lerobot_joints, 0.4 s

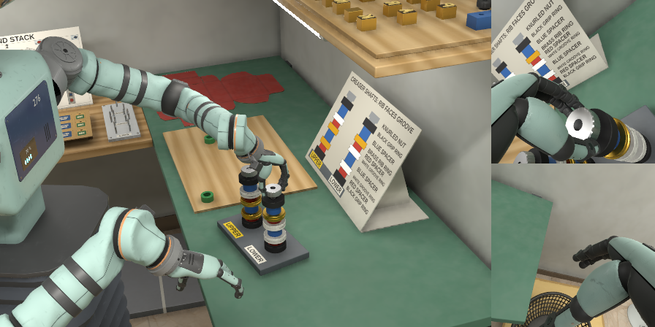R joints 21 52 -15 124 75 -90 78, 441 -221 1057, 0 35 -94, 100 0 0, 81, tips 13 -10 103, 18 89 104, 3 90 105. L joints 49 40 -50 98 71 -129 142, 515 214 987, 0 0 -100, -71 -71 0, 36, tips 13 -11 105, 21 -59 107, 6 -60 106. Torso joints 362. Base. Camera 642 -1045 1765, -13 86 -49, 99 12 -6
{"right_j1.pos": 20.7, "right_j2.pos": 51.8, "right_j3.pos": -14.8, "right_j4.pos": 124.2, "right_j5.pos": 75.1, "right_j6.pos": -89.8, "right_j7.pos": 77.8, "right_grip.pos": 100, "right_thumb_x.pos": 12.6, "right_thumb_y.pos": -10.3, "right_thumb_z.pos": 103.3, "right_index_x.pos": 17.8, "right_index_y.pos": 89.0, "right_index_z.pos": 104.3, "right_middle_x.pos": 3.4, "right_middle_y.pos": 89.6, "right_middle_z.pos": 105.3, "left_j1.pos": 49.2, "left_j2.pos": 39.8, "left_j3.pos": -50.3, "left_j4.pos": 98.3, "left_j5.pos": 71.0, "left_j6.pos": -129.2, "left_j7.pos": 142.2, "left_grip.pos": 44, "left_thumb_x.pos": 12.7, "left_thumb_y.pos": -11.3, "left_thumb_z.pos": 104.7, "left_index_x.pos": 20.5, "left_index_y.pos": -59.2, "left_index_z.pos": 106.5, "left_middle_x.pos": 5.5, "left_middle_y.pos": -60.0, "left_middle_z.pos": 105.8, "t1.pos": 361.7, "forward.pos": 0.0, "left.pos": 0.0, "turn_left.pos": 0.0}

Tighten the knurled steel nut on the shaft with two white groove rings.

{"right_j1.pos": 20.7, "right_j2.pos": 51.9, "right_j3.pos": -14.8, "right_j4.pos": 124.2, "right_j5.pos": 75.1, "right_j6.pos": -89.8, "right_j7.pos": 77.7, "right_grip.pos": 100, "right_thumb_x.pos": 12.6, "right_thumb_y.pos": -10.3, "right_thumb_z.pos": 103.3, "right_index_x.pos": 17.8, "right_index_y.pos": 89.0, "right_index_z.pos": 104.3, "right_middle_x.pos": 3.4, "right_middle_y.pos": 89.6, "right_middle_z.pos": 105.3, "left_j1.pos": 45.5, "left_j2.pos": 53.4, "left_j3.pos": -50.7, "left_j4.pos": 105.4, "left_j5.pos": 60.2, "left_j6.pos": -83.2, "left_j7.pos": 82.6, "left_grip.pos": 23, "left_thumb_x.pos": 12.5, "left_thumb_y.pos": -24.0, "left_thumb_z.pos": 102.7, "left_index_x.pos": 19.6, "left_index_y.pos": -51.2, "left_index_z.pos": 104.1, "left_middle_x.pos": 4.9, "left_middle_y.pos": -52.5, "left_middle_z.pos": 103.6, "t1.pos": 361.7, "forward.pos": -0.1, "left.pos": 0.0, "turn_left.pos": 0.0}
